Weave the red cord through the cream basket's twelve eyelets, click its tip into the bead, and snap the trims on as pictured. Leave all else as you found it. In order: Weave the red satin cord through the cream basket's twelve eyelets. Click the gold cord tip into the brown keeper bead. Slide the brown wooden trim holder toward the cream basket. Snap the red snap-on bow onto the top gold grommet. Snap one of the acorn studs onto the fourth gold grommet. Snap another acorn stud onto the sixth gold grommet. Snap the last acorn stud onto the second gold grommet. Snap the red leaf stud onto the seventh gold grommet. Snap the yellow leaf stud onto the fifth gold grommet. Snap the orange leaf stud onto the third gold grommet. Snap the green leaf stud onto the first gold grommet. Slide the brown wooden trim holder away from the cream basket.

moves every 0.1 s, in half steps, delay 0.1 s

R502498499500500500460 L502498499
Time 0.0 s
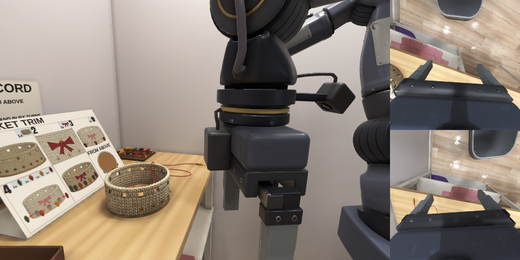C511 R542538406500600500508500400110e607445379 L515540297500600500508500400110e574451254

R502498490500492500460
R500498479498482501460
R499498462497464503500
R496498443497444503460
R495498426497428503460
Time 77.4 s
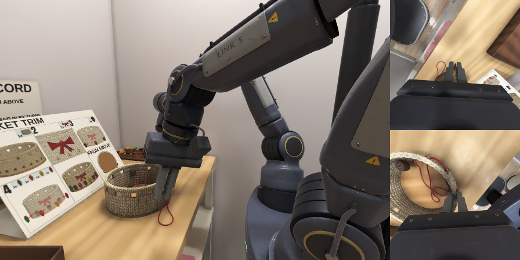C511 R478568403500600500594500535011e541474433 L482551339470595501410472467007e554470289

R500498500 L475418421477516519500
L481410425479516518500
L490408432480514517500
L495406436480512517500
L502402438481512518500
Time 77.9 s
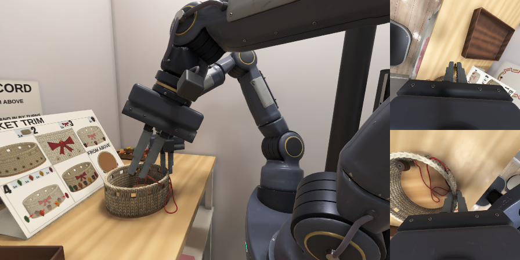C511 R477568403500600500594500535011e541475433 L477528320455588489412454487007e568474282

L509400440484510519500
L516402445484508519500
L521404448486508517500
L530402449487508519500
L535404449487506519500
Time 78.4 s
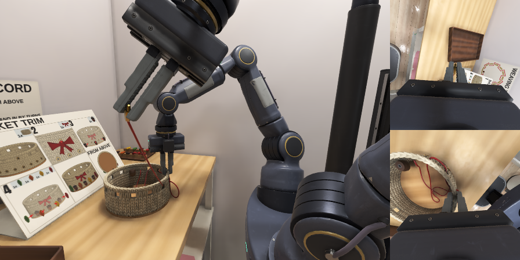C511 R477568403500600500594500535011e541475433 L482502305440578483421439501007e580480276

L544408453488506520500
L549412456490506519500
L550420460490504519500
L545434467493502516500e523526483
L533452477495502512500
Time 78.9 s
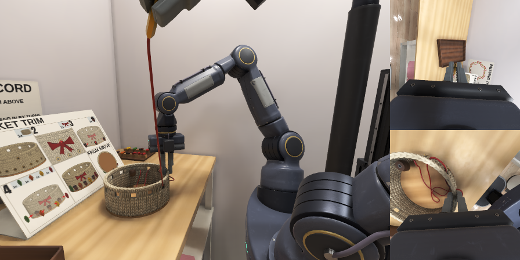C511 R477568403500600500594500535011e541475433 L493480294427565479433427511007e590488271

L522472486498502507500
L510486494
L506494498
hold
hold
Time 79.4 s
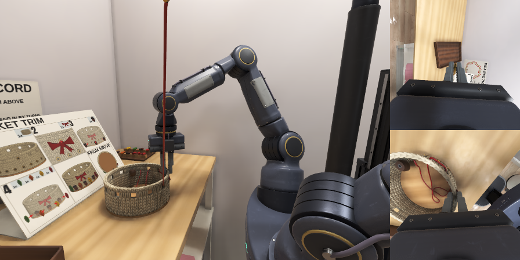C511 R478568403500600500594500535011e541475433 L496477292424562479435425512007e591490270

hold
R499500508500492500500 L493510511497496497500
R494500515500482500500 L482528523495490494500
R490498522500468500500 L467556541497486487500
R485498529500458500500 L456578553502486480500
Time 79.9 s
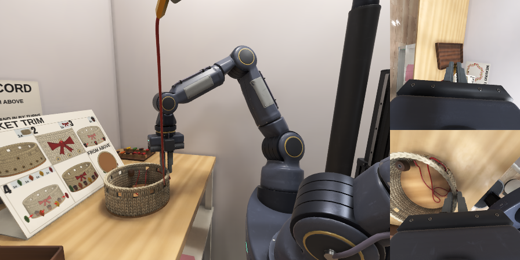C511 R476568405500600500588500547011e540475434 L492483296429565474431429509007e588486273

R477498535500448500500 L450594558505486478500
R471498537500442500500 L451598560506486479500
R466498534500438500500 L458602562509484479500
R462500529500438500500 L468604564512484480500
R464500523500446500500 L480608566514484483500
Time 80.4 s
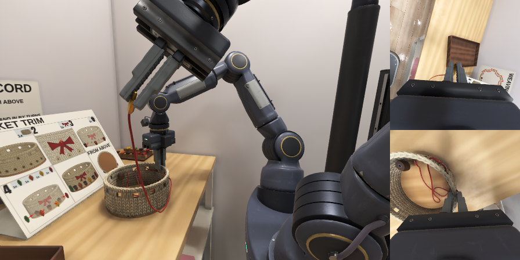C511 R468568414500600500552500585011e536480440 L480510312448580469418444494007e571475282

R469498516500454500500 L493608569516484484500
R476498512500464500500 L500606571518484485500
R482498507500474500513 L504606576523484483500
R493498504 L512602579524484485500
R500496500500496500510 L521594584527488485500
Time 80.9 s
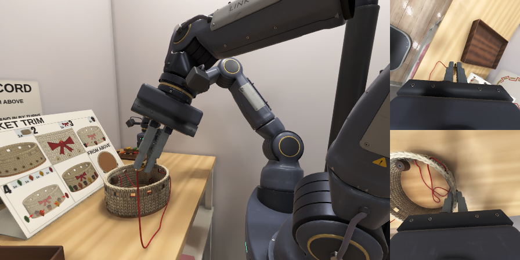C511 R461568417500600500526500597011e531483442 L479538331464591477413459473007e554470289

R503482500 L530578598531500484500
R502468499 L535556609534514484500
R502460499 L538548620535522483500
R503462500499502498500 L538546620535524483500
R512476495499512496500 L538544617535526483500
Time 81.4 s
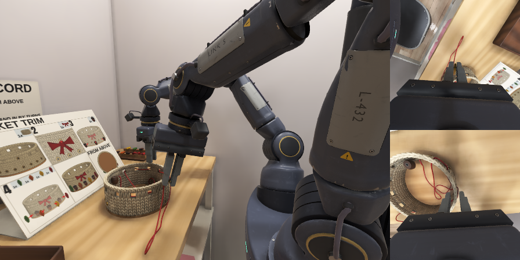C511 R462561417500600500526500597021e533482442 L488556360479597507405481473007e541469296

R522492486498524491500 L537544615538528483500
R539500475494540487500 L533538603535526486500
R554502465491556484500 L528534589532526488500
R567502459486570480500e526480494 L520522561528522492500
R575502455482578479500 L511512535520516496500
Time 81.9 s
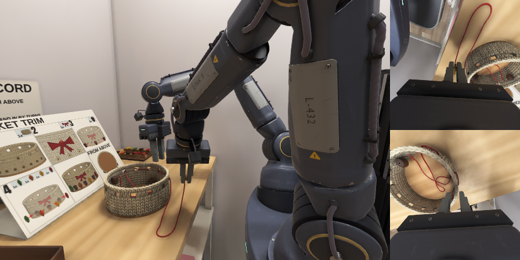C511 R473561410511599491563501578021e537479440 L495566385496593538400499492007e528471302

R578502453479582481500 L503504516512508498500
R578502453477582485500
R573502456475576489500 L501498502
R561502464478564492500
R545502473483548496500
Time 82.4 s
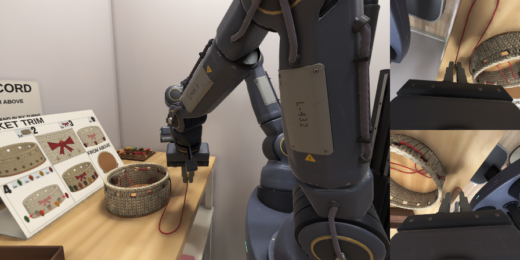C511 R491562399507593463598500518021e554472444 L496567387498591542400500496007e526472302

R529500481489532499500
R515500490494516500500
hold
hold
R503498500 L502498499
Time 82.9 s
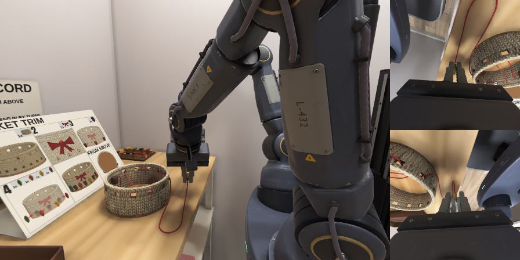C511 R495562396502591458600500504021e559471444 L496567387498591542400500496007e526472302

R504498499500500500500
R503502497
R502508496
R502516493
R502520493
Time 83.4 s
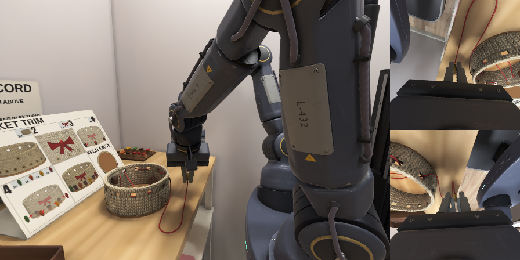C511 R495564396502591458600500504021e558471444 L496567387498591542400500496007e526472302

R502516493497498500500
R502512496497498500479
R503506497500500500500
hold
hold
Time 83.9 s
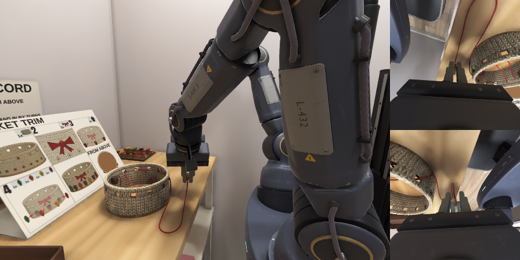C511 R496567395502590457600500504013e556472444 L496567387498591542400500496007e526472302

hold
hold
L502500499500500500515
hold
hold
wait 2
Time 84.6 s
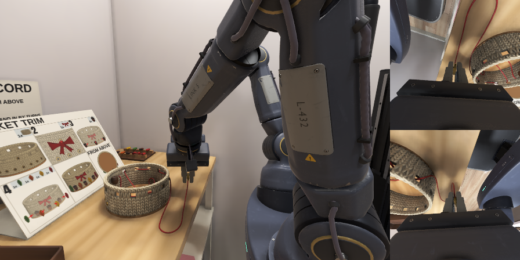C511 R496567395502590457600500504007e556472444 L496567387499591542400500496022e526472302

hold
L502496499
R500502500500504500500 L500484494500504500500
R500506503500510500500 L499474490501510502500
R500508503500520500500 L498472491501516502500
R500508500500528500500 L493478495500524500500
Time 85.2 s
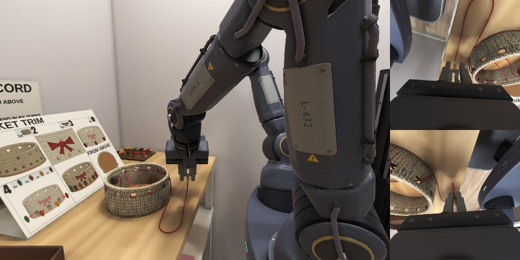C511 R495568395500590457600499499007e557472444 L495563385500590543400500501022e528472300

R500506500500540500500 L481486503500540500500
R500508500501552502500 L465494508500558500500
R500508500501566502500 L455498515500576500500
R500506500500576500500 L447498518500588500497
R500504500500576500500 L447500518498586501500
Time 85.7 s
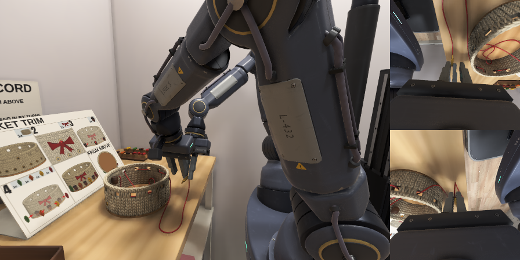C511 R495570395480590462588500453007e564469442 L487561387521590537413500550022e509480304

R502504499500572500500 L452500517498580501500
R502504499500572500500 L457498518500574500500
R502504499502572499500 L465498517501566502500
R502504499502568499500 L472502513501556502500
R500502500501566502500e507488434 L481508511500546500500
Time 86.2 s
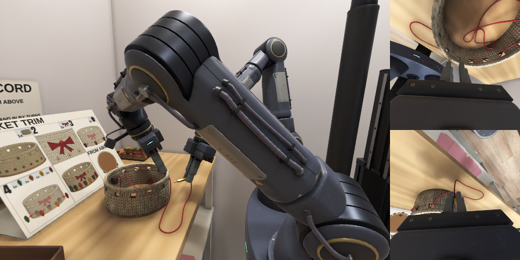C511 R495571395462591482541500409007e569466432 L475560392540591515464500593019e491495319

R500502500500560500500 L488518510500538500500
R502502499500544500500 L494530508500532503500
R502500499500530500500 L496540508500526503500
L498538507500518500500
L498528504500512500500
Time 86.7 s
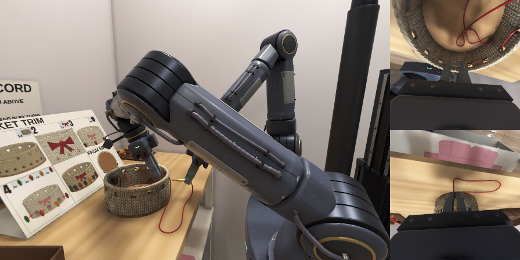C511 R494572395458591499501500400007e570465421 L472568394542591502495500600019e486502327

R503500500
hold
L502498499
hold
R500498500
R494498500 L503500500
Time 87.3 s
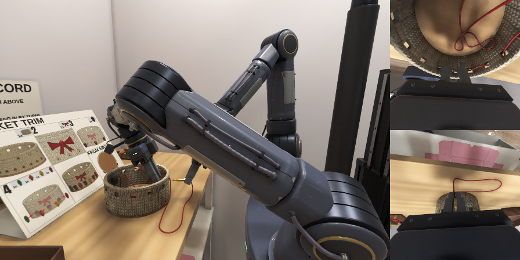C511 R495572395458591499501500400007e570465421 L471571395542591501499500600019e485503328

R489498499 L506500500
R483500499 L507502499
R480500498 L510502499
R476498499 L512502498
R473498499 L512502498
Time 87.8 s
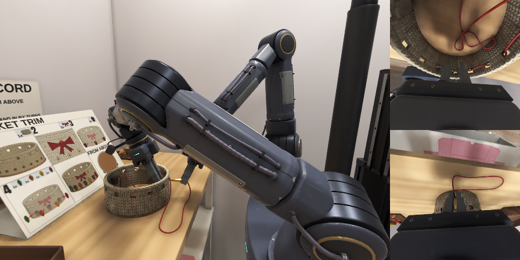C511 R490572395458591499501500400007e566465419 L473571395542591501499500600019e486503327

R473498499 L510502499
R473498499 L508502501
R479498500 L508502501
R487500500 L506502500500500500481
L504500499
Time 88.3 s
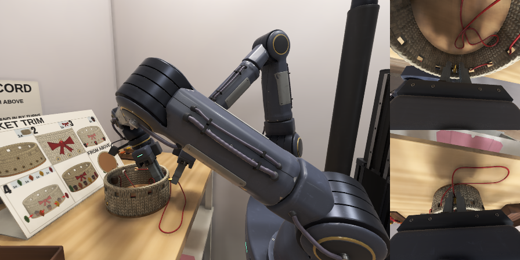C511 R483572395458591499501500400007e561466418 L475572395542591501499500600019e486502327

hold
L502498499
hold
hold
R503498500500500500510
hold
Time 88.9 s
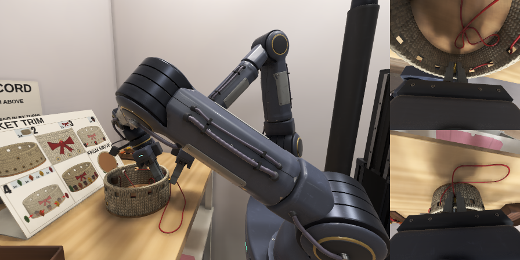C511 R483572395458591499502500400007e561466418 L475572395542591501499500600007e486502327

hold
hold
R502494499 L500498500
R507480499 L492498499
R514462498 L482498500
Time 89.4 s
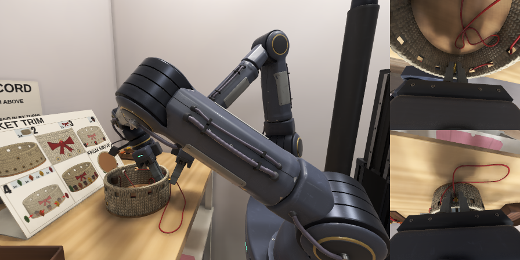C511 R483570395458591499502500400017e562466419 L474572395542591501499500600007e486503327

R518450500 L470498499
R513450500500496500500 L463500500500498500500
R492462499500486500500 L463498497500494500500
R467476499500474500504 L471496496500486500500
R451484497500460500500 L475492489501462502500
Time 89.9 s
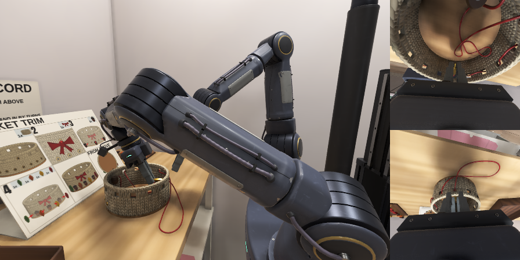C511 R482560395458591495512500401017e567465426 L465572394543590503493500600007e484506329

R443490498500448500500 L477488485501438502500
R442496499500434500500 L479484481500420500500
R447504503500424500500 L482484481500412500500
R451508507498414501500 L485482482500408500500
R457510508500412503500 L487484482500414500500
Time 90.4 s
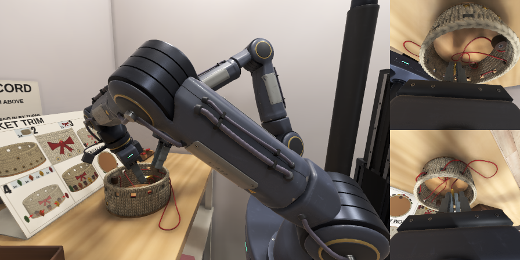C511 R468560395470591472567499426021e551471435 L459568390530591530430500571007e490496314

R462510508500424503500 L491486486500430500500
R473508505498442501500 L494490490500450500500
R487504503498468501500 L498494494500474500500
R497500503500488500500 L500496497500492500500
hold
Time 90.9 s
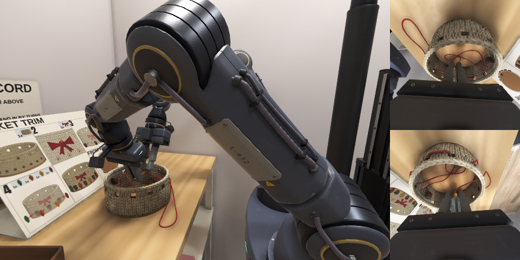C511 R461562396484591461592499461021e540477440 L458567388516591539408500539007e497489308

hold
R500504497 L503500500
R500508494
R502514493501500502500
R502518493
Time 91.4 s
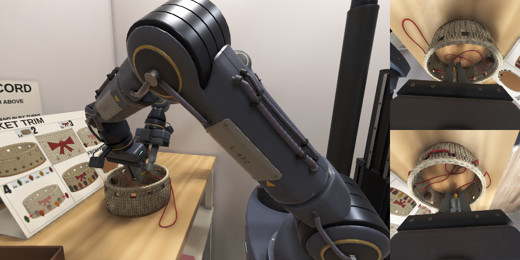C511 R461563396484591461592500461021e539478440 L458567388516591539408500539007e497489309

R499518493
R499512496500500500479
R500504497
R502500499
hold
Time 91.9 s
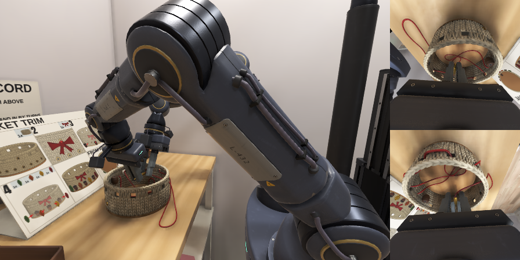C511 R461566395484591461592500461010e537478439 L458567388516591539408500539007e497489309

hold
hold
L503498500500500500515
hold
hold
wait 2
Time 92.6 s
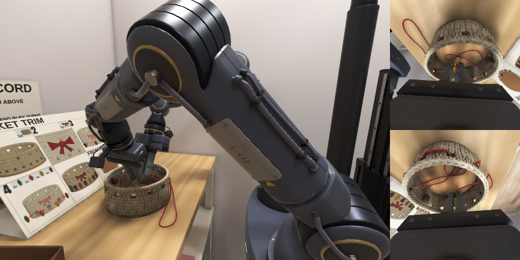C511 R461566395484591461592500461007e537478439 L458567388516591539408500539022e497489309

hold
L502496499500498500500
R503502500500494500500 L500484494500494500500
R504504502500488500500 L502470490500490500500
R504506502500482500500 L504470486500480500500
R504508502500474500500 L511480485500468500500
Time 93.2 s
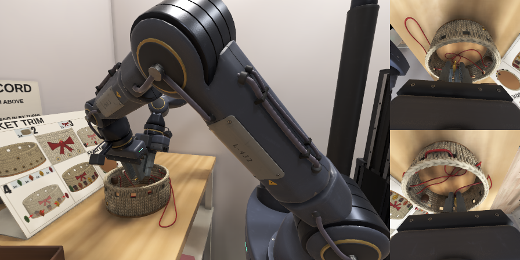C511 R461567395486591460594500467007e536480440 L458563386514591540406500534022e501486307

R504508499500462500500e473520505 L530490483500448500500
R503508497498450501500e466526503 L548494483500430500497
R505506493498442501500e459532504 L560494481500418500500
R503506495500440500500 L562496484500416500500
R503506495500438500500 L559498487500420500500
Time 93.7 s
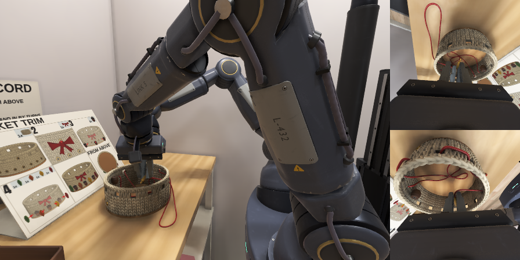C511 R461569394503591458600500508007e527486442 L468561382490591541403500476019e522473303

R504506492500434500500 L556498489500426500500
R504506492500434500500 L550500491500430500500
R504506492500430500500 L540504495500440500500
R505506493500428500500 L528510500502450499500
R504504492500434500500 L518526503502458499500
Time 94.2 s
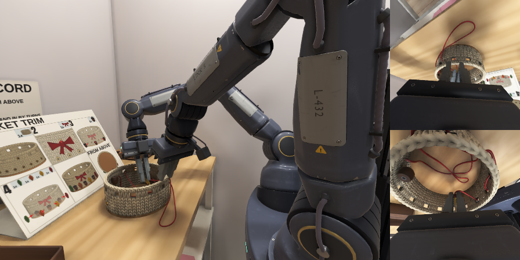C511 R462571392528591468576500565007e515497437 L481561380467590528435500424019e535468307

R505502493500444500500 L514540504500466500500
R503502495500460500500 L511542504499474498500
R503502497500474500500 L508532504500482500500
R502500499500488500500 L504516502
L503506500500498500500
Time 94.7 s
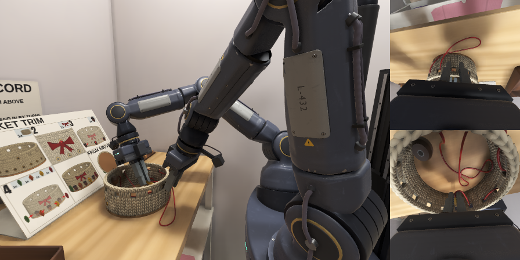C511 R462572391538590481545500589007e510502432 L483570381462590519456500410019e533468315

hold
hold
R507498496
R513498494 L498500501
R519496492501502502500 L497500503
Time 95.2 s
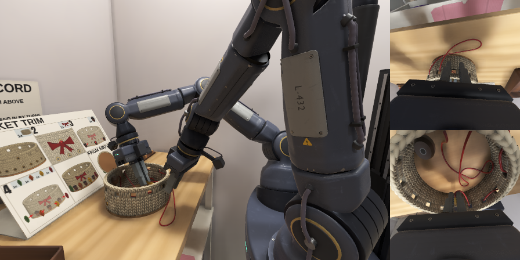C511 R463572391538590481544500590007e511501433 L483571381462591519456500410019e532468316

R522496489 L495502504
R525498487 L495502504
R528500487 L493504504
R528498487 L493502504
R527498488 L494502502
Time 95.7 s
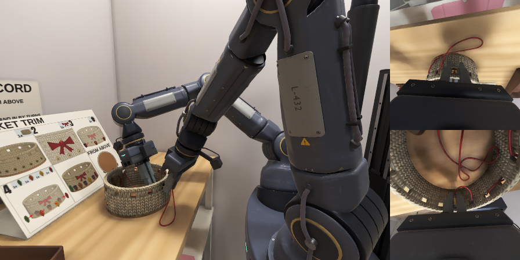C511 R469572388538591481545500589007e514497434 L481572382462591519456500410019e531468317

R522498489 L496500501500502500500
R515498493 L497500500500502500481
R507498496
L503500500
hold
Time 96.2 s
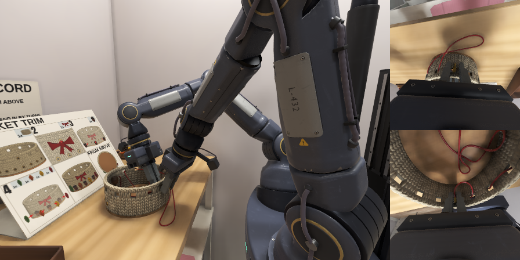C511 R473572386538591481545500589007e516495434 L480572382462591519455500411019e530468318

hold
hold
R503500500500500500510
hold
hold
hold
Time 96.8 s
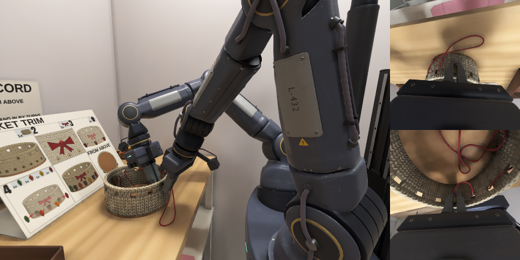C511 R473572386538591481545500589011e516495434 L480572382462591519455500411007e530468318

hold
hold
R500494500
R496478501 L512498495
R491460502 L523500491
R488450505 L532500486
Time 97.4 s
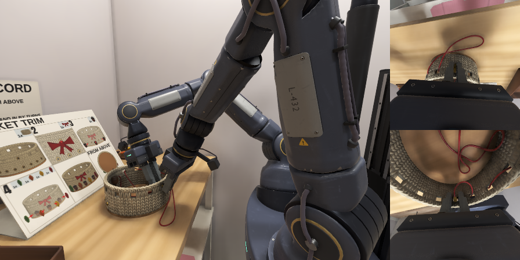C511 R472569386538591481545500589017e516494434 L481572381462591519455500411007e532468317

R489454509500502500515 L534500482
R499470517502512506500 L527498482500502500500
R509488526509526514500 L518498485500504500500
R519496539517546523500 L511498488500514500500
R524498547525562529500 L505496488500524500500
